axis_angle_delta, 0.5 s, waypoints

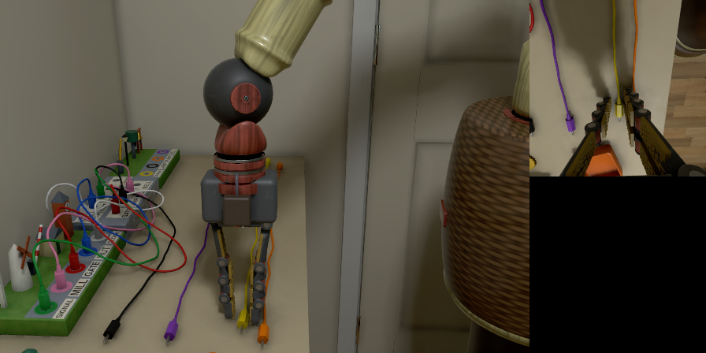R 492 328 22, -1 8 -100, -99 -14 0, 21. Base. Camera 342 902 433, 19 -91 -36, -98 -20 -1

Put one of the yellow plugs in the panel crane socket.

position: 0.0 0.0 0.0; rotation: 0.81 -0.48 -0.34 0.2; gripper: 0.0
base: 0.0 0.0 0.0
